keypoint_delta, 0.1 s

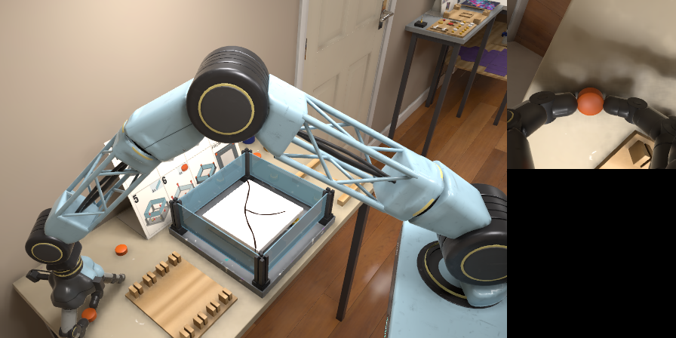R -384 885 567, 0 100 2, 17 -2 99, 28, tips 0 -28 158, 30 113 166, 0 23 160, -30 111 168. Base. Camera 897, 0 62 78, 100 0 0

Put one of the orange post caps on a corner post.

R500479501502500514497501485t500502499i500495503m500495498r500504497 B500500500
